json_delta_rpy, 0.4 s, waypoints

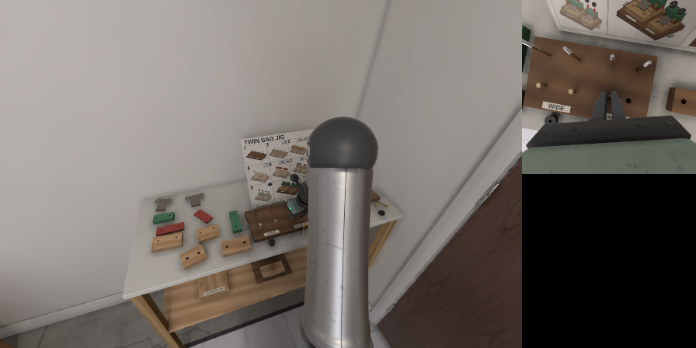R 531 -180 46, 36 9 -93, 25 -97 0, 9. Base. Camera 16 123 676, 77 -25 -59, -31 -95 0

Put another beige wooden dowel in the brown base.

{"arm": {"position": {"x": 0.1, "y": 0.0, "z": -9.5}, "grip": 0.00}}
